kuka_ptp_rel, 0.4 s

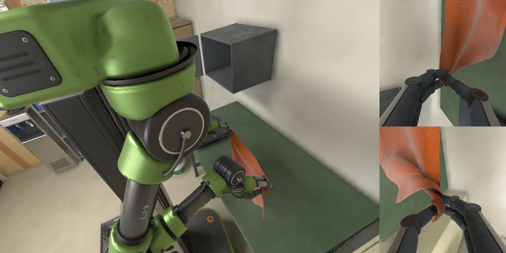R joints -20 -39 140 -6 -86 20, 366 -170 295, 83 0 -56, 56 1 83, 0, tips 0 -6 145, 12 4 146, -12 4 147. L joints -18 -39 140 -5 -86 18, 366 180 293, 83 0 -56, -56 0 -83, 0, tips 0 10 144, 12 -3 146, -12 -4 147. Torso joints 824. Base. Camera 106 -471 935, 7 78 -63, 95 -24 -18

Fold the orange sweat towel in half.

R: PTP_REL {A1 0.99, A2 2.91, A3 -1.59, A4 0.39, A5 -1.97, A6 -1.14}
L: PTP_REL {A1 2.93, A2 2.58, A3 -1.59, A4 1.13, A5 -1.41, A6 -2.94}
L: GRIP(0.1)
SET_base({forward -66.3, left -31.3, turn_left 7.64})
